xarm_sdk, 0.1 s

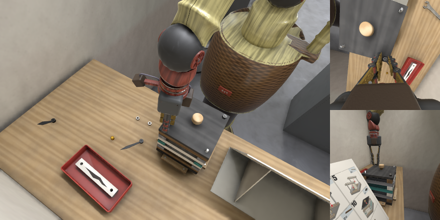R 562 -65 196, -1 0 -100, 91 42 -1, 20. Base. Camera 813 65 695, -48 -27 -83, -60 80 8
arm.set_servo_cartesian([561.9, -64.9, 196.1, -179.6, 0.0, 115.0])
arm.set_gripper_position(128)
base.move(0.0, 0.0, 0.0)

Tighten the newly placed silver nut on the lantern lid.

arm.set_servo_cartesian([562.0, -64.5, 195.8, -179.5, 0.0, 132.4])
arm.set_gripper_position(51)
